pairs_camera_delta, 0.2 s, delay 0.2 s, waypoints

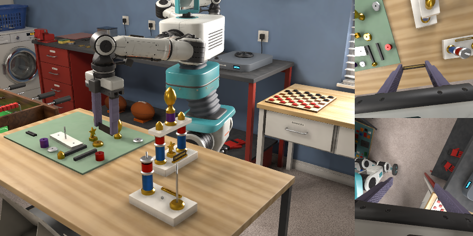R 209 -420 2269, 1 94 35, 44 -32 84, 128. L -221 25 1220, -4 92 40, 72 30 -62, 69. Base. Camera 1506, -1 -94 -35

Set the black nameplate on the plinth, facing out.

R: position x=+0 y=+0 z=+0 | L: position x=+63 y=+0 z=-65 rotation rx=-0.5 ry=+0.0 rz=-0.5 grip=-6 | base forward=+0 left=+0 turn_left=-0.1
